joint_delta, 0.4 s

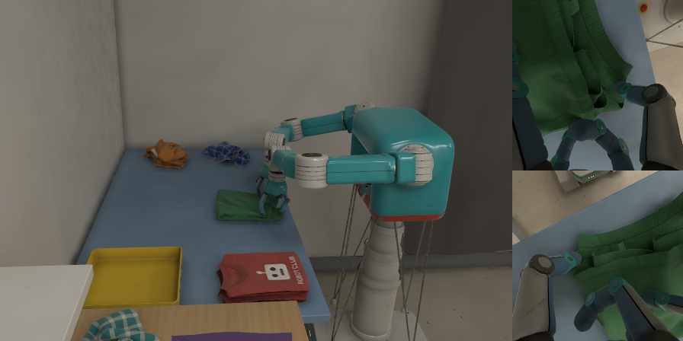R joints 70 32 -60 99 71 -97 50, 450 -86 31, 4 2 -100, 90 43 5, 56, tips 0 -35 123, -17 0 79, 0 35 123, -98 0 106. L joints 90 32 -84 96 -94 79 -72, 442 53 30, 5 3 -100, -91 -42 -6, 56, tips 0 35 123, 99 0 106, 0 -35 123, 17 0 79. Torso joints 352. Base. Camera 574 1497 786, -4 -92 -38, -100 3 4

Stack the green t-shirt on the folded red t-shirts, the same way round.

R485495488490482517492499i500500501m500500500r500500500 L485491489490484487500501t500501500i499500500m500499500r500500501 B500500500
